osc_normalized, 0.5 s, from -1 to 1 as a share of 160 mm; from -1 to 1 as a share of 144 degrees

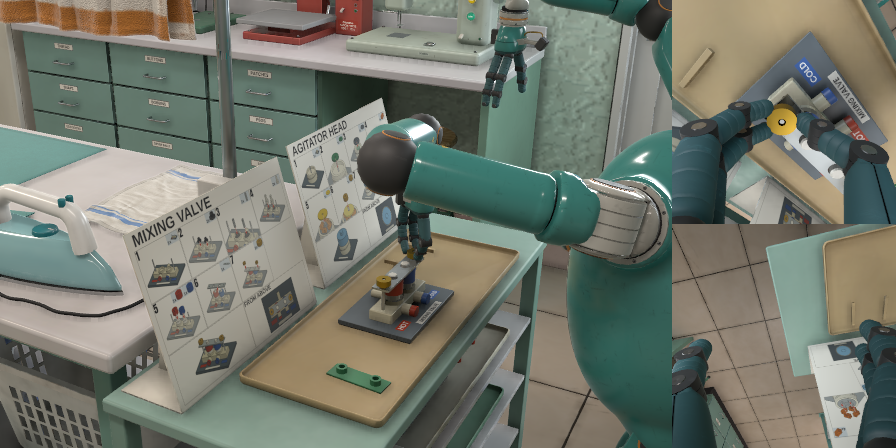R 452 -274 323, 0 0 -100, 0 100 0, 126, tips 0 -75 146, 12 74 147, -12 74 147. L 426 123 104, 3 -2 -100, -81 59 -4, 19, tips 0 19 145, 12 -17 146, -12 -17 146. Base. Camera -342 1385 798, 55 -73 -40, -80 -61 0

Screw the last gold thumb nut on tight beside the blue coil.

[0.000, 0.000, 0.000, 0.000, 0.000, 0.000, -1.00, 0.000, 0.000, 0.000, 0.000, 0.000, 0.000, 0.000, 0.000, 0.000, -0.009, -0.006, 0.012, 0.002, 0.003, 0.071, 0.62, 0.000, 0.070, 0.015, 0.000, -0.048, 0.010, 0.000, -0.050, 0.009, 0.000, 0.000, 0.000]
